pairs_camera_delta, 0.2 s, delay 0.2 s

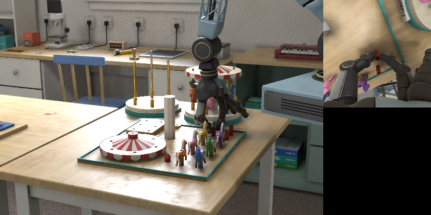R 179 63 1791, 11 94 31, 82 -26 51, 12, tips 0 -18 176, 30 125 157, 0 17 178, -30 124 157. Base. Camera 575, -1 -97 -26

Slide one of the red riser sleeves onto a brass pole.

position x=-1 y=-54 z=-15 grip=-12 thumb thumb_x=+0 thumb_y=+11 thumb_z=-5 index index_x=+0 index_y=-9 index_z=+7 middle middle_x=+0 middle_y=-17 middle_z=-8 ring ring_x=+0 ring_y=-9 ring_z=+7 | base forward=+0 left=+0 turn_left=+0.0
